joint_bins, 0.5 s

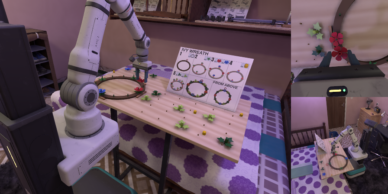R joints -2 19 116 -1 45 5, 517 13 103, 0 -1 -100, 4 100 -1, 53. Torso joints 375. Base. Camera -304 -523 506, 75 46 -47, 54 -84 4

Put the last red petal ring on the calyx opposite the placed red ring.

77 131 124 128 130 179 108 128 128 128 128
